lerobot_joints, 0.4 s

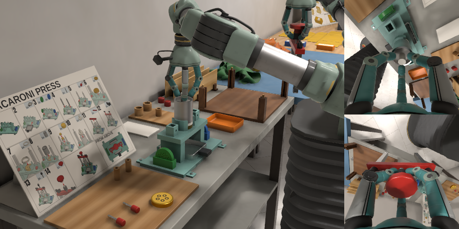R joints 133 62 -81 124 -107 152 114, 274 -299 337, 0 0 -100, 24 97 0, 20, tips 0 -18 145, 15 10 145, -16 9 146. L joints 112 13 -101 76 147 -110 -91, 545 43 203, 0 0 -100, 99 -12 0, 30, tips 0 23 147, 20 -12 147, -20 -11 146. Torso joints 277. Base. Camera 102 1189 620, 36 -86 -37, -92 -39 0
{"right_j1.pos": 133.1, "right_j2.pos": 62.1, "right_j3.pos": -80.9, "right_j4.pos": 123.5, "right_j5.pos": -107.4, "right_j6.pos": 152.3, "right_j7.pos": 113.9, "right_grip.pos": 14, "right_thumb_x.pos": 0.0, "right_thumb_y.pos": -18.5, "right_thumb_z.pos": 145.5, "right_index_x.pos": 15.2, "right_index_y.pos": 9.5, "right_index_z.pos": 145.4, "right_middle_x.pos": -15.5, "right_middle_y.pos": 9.1, "right_middle_z.pos": 145.5, "left_j1.pos": 111.6, "left_j2.pos": 13.4, "left_j3.pos": -100.6, "left_j4.pos": 76.0, "left_j5.pos": 146.7, "left_j6.pos": -109.6, "left_j7.pos": -90.9, "left_grip.pos": 21, "left_thumb_x.pos": 0.0, "left_thumb_y.pos": 23.0, "left_thumb_z.pos": 146.5, "left_index_x.pos": 19.7, "left_index_y.pos": -11.6, "left_index_z.pos": 146.8, "left_middle_x.pos": -19.7, "left_middle_y.pos": -11.1, "left_middle_z.pos": 146.4, "t1.pos": 276.8, "forward.pos": 0.0, "left.pos": 0.0, "turn_left.pos": 0.0}

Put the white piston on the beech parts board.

{"right_j1.pos": 133.2, "right_j2.pos": 61.6, "right_j3.pos": -80.7, "right_j4.pos": 123.1, "right_j5.pos": -107.3, "right_j6.pos": 152.5, "right_j7.pos": 114.1, "right_grip.pos": 25, "right_thumb_x.pos": 0.0, "right_thumb_y.pos": 17.6, "right_thumb_z.pos": 120.4, "right_index_x.pos": -25.4, "right_index_y.pos": -15.5, "right_index_z.pos": 103.5, "right_middle_x.pos": 25.4, "right_middle_y.pos": -16.9, "right_middle_z.pos": 102.6, "left_j1.pos": 111.7, "left_j2.pos": 13.7, "left_j3.pos": -100.6, "left_j4.pos": 76.3, "left_j5.pos": 146.7, "left_j6.pos": -109.6, "left_j7.pos": -90.8, "left_grip.pos": 17, "left_thumb_x.pos": 0.0, "left_thumb_y.pos": 18.0, "left_thumb_z.pos": 146.5, "left_index_x.pos": 14.7, "left_index_y.pos": -8.6, "left_index_z.pos": 146.8, "left_middle_x.pos": -15.7, "left_middle_y.pos": -9.1, "left_middle_z.pos": 146.4, "t1.pos": 276.9, "forward.pos": -0.1, "left.pos": -0.1, "turn_left.pos": 0.0}
